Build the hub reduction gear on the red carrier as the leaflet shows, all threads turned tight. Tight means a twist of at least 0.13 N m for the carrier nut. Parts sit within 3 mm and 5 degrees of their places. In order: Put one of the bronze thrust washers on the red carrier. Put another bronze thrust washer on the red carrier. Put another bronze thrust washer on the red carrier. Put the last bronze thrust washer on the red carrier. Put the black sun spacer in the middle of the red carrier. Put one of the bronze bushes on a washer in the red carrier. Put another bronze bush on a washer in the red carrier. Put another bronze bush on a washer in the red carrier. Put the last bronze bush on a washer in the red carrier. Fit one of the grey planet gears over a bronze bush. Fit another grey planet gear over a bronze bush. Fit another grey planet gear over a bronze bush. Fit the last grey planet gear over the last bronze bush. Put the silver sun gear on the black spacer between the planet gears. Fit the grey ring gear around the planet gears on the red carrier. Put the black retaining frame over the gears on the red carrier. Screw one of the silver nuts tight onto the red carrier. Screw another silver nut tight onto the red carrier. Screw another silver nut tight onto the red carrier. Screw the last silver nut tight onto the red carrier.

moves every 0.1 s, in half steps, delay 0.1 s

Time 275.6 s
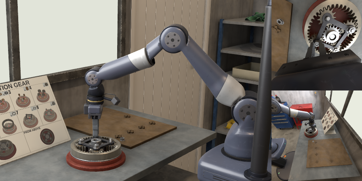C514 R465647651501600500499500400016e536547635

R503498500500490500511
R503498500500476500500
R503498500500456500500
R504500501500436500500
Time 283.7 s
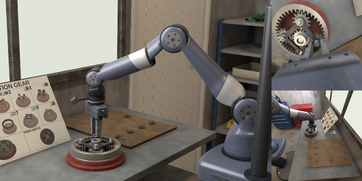C514 R465647651500600501430499571027e536547635

R501498501500384500500
R503498500501384499500
R503498500501384499500
R503498500499392499473
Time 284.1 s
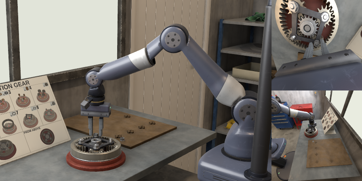C514 R465647651500600501400500491027e536547634

R503498500499432499500
R503498500500476500500
hold
hold
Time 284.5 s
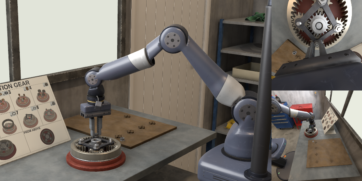C514 R465647651501600501413501451016e536547635

hold
R503498500501548501500
R503498500500598503500
R503498500499614501500
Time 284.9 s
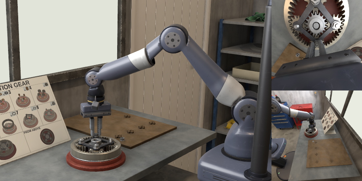C514 R465647651500600501401500485016e536547635

R503498500500614500500
R503498500500614500500
R503498500501616501500
R504498501501616501500
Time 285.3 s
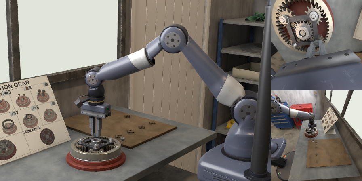C514 R464647651501600501425500566016e536547634

R504498501500614503500
R504498501500616503500
R504498501500614500500
R503498500500614500500
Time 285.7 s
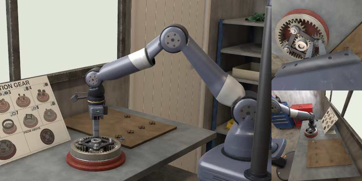C514 R464647651501600501502499600016e536547635

R503498500501616501500
R503498500501616501500
R503498500501614501500
R503498500500614500500
